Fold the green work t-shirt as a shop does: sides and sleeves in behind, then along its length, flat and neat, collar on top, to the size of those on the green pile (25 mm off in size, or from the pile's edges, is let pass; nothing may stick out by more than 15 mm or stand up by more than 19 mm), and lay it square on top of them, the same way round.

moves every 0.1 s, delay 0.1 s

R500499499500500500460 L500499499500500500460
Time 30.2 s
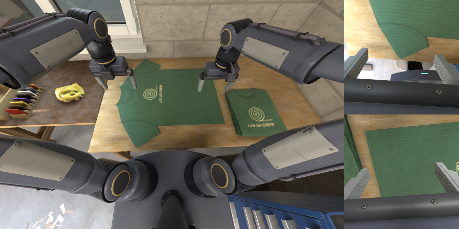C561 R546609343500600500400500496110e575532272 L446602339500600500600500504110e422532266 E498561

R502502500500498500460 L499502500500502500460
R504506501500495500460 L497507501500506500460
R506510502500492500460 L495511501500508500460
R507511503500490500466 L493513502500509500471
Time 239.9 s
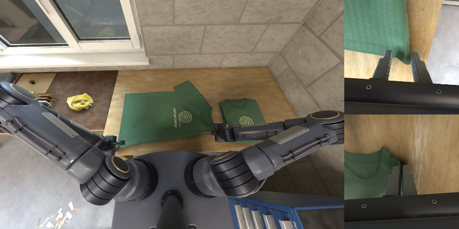C561 R571702329499591542503542409004e625594290 L412703303500598518504518402032e389571298 E498561

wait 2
L500498499
L500497499
L500495498
L500491497
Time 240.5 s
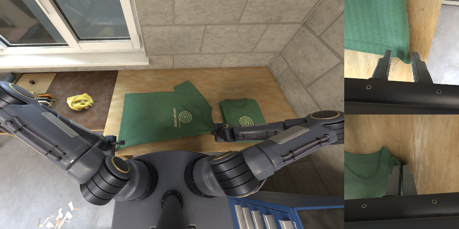C561 R571702329499591542503542409004e625594290 L412702302500598517503517402033e389570298 E498561

L500486497
L500483497
L500485499499500500500
L499490504497500500500
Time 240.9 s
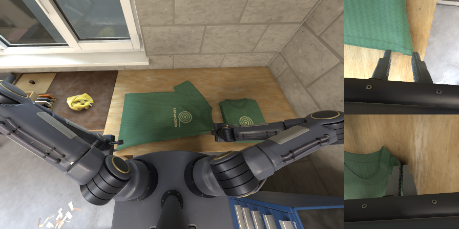C561 R571702329499591542503542409004e625594290 L412696301500598517504517402033e392564295 E498561

L499493510496500500500
L500493514496500500500
L501494516495500500500
L500497518495500500500
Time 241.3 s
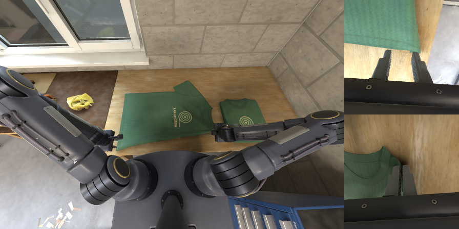C561 R571702329499591542503542409004e625594290 L412693306500599511503511401033e400558298 E498561

L500499518495500500500
L500500517495500500500
L500500515496500500500
L500500513496500500500
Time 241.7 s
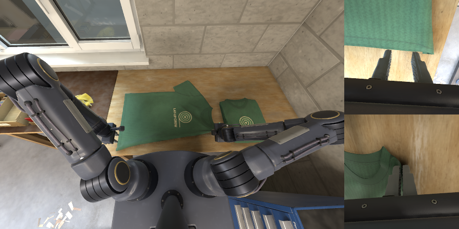C561 R571702329499591542503542409004e625594290 L412692314500600504504504400033e413556307 E498561

L500499509497500500500
L500499503
hold
hold
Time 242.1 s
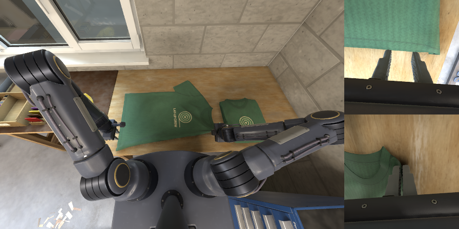C561 R571702329499591542503542409004e625594290 L412692318500600500503500400033e419556311 E498561

L501507499500500500521
L502514499
L502518499
L502517499
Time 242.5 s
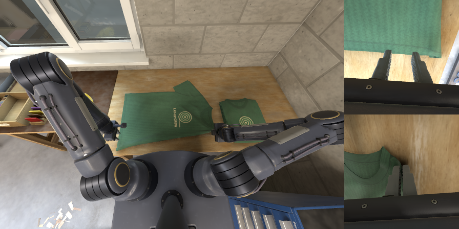C561 R571702329498591542503542409004e625594290 L413696318500600500504500400034e418559313 E498561

L501515499
L501513499
L501511499
L500509499
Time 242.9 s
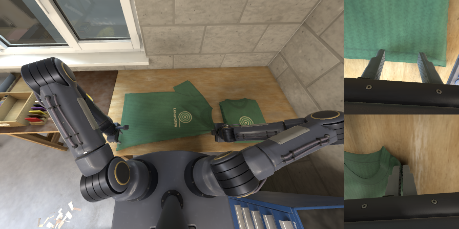C561 R571702329499591542503542409004e625594290 L414702317500600500504500400054e414566316 E498561

L499506499
L500504499
L500503499
hold
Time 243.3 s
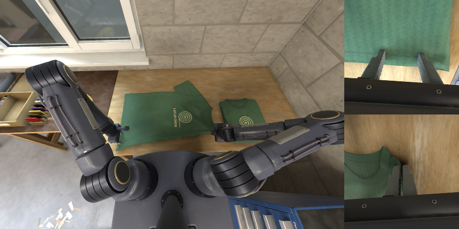C561 R571702329499591542503542409004e625594290 L414706317500600500504500400054e413569318 E498561

hold
hold
L500502499500500500497
hold
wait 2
